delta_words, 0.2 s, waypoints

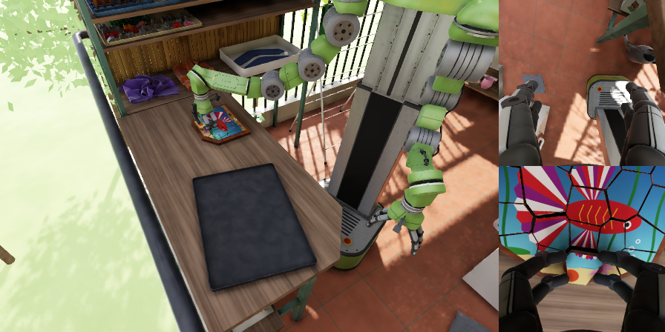R -213 841 1091, 0 100 0, 62 0 -79, 40, tips 19 -27 131, 18 29 131, -18 24 131, -18 -27 131. L 462 833 500, 0 100 0, -73 0 68, 126, tips 18 74 147, 18 -74 147, -18 -74 147, -18 74 147. Base. Camera 872, -1 72 70, 100 1 0

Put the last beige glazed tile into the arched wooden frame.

R right 2 down 1 away 2 ccw 1 close 15t500508497i500485494m500487493r500515494 L right 0 tipaway 0 B500500500
